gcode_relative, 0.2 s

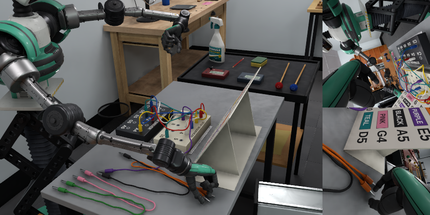R 642 -444 819, 24 -28 -93, 74 67 0, 7, tips 15 30 125, 16 62 125, 6 43 74, -10 40 66, -21 39 59. L 562 202 1075, 26 -86 -43, 95 30 -1, 8, tips 15 -30 124, 15 -63 125, 6 -43 74, -10 -40 66, -22 -39 59. Base. Camera 580 -1249 1550, -6 89 -46, 100 3 -7

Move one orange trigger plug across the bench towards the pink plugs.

T1 G91 G1 X-4.5 Y-2.8 Z-1.9 A-0.4 B-0.7 C0.1 S7.5
T2 G91 G1 X0.0 Y0.0 Z0.0 A0.0 B0.0 C0.0 S8.5
